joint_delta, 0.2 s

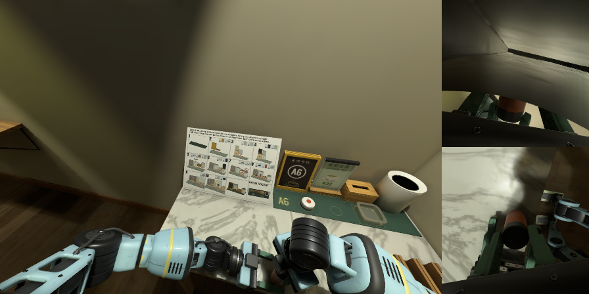R joints 51 37 -59 129 48 -106 143, 319 -153 73, 1 1 -100, -94 -33 -1, 37. L joints 62 17 -96 84 -16 21 -124, 320 -148 34, -11 -98 -18, 99 -11 0, 63. Torso joints 462. Base. Camera 164 10 634, 78 9 -62, 12 -99 0

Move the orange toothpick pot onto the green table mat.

R500499500500500500500494 L501516501514499502501500 B500500500
